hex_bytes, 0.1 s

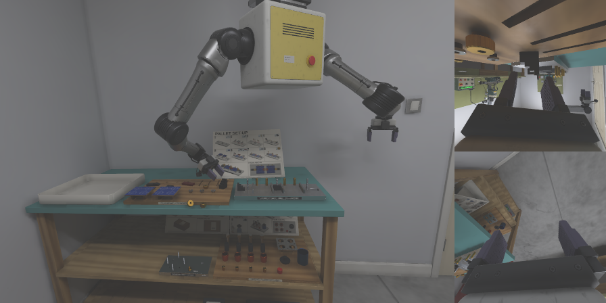R 781 190 1085, -1 100 0, 93 1 -37, 94. L -62 328 1036, 64 62 -46, 68 -17 71, 45. Base. Camera 1228, -1 20 98, 100 4 0

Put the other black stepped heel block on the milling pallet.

8008008008008008000007E680780D8558C99438E4800800800
